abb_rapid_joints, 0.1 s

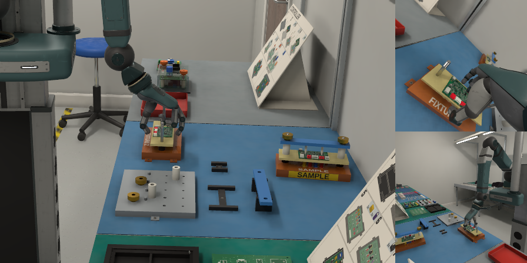R joints -83 43 132 -32 0, 99 436 43, 0 0 -100, 12 99 0, 44, tips 14 7 118, 15 88 120, 6 44 72. Torso joints 747. Base. Camera 1730 308 679, -92 13 -36, 12 99 4
MoveAbsJ [-82.9,43.3,132.3,-32.4,-0.1], vmax, fine, tool0;
g_MoveTo 43.7;
Set_thumb [14.2,7.1,118.3];
Set_index [15.5,87.9,120.1];
Set_middle [6.2,43.7,71.8];
Set_torso [747.4];
Set_base [0.0,0.0,0.0];

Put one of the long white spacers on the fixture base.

MoveAbsJ [-82.8,40.0,133.5,-30.3,-0.1], vmax, fine, tool0;
g_MoveTo 41.5;
Set_thumb [14.6,8.3,117.6];
Set_index [15.0,85.6,118.5];
Set_middle [5.7,43.4,73.4];
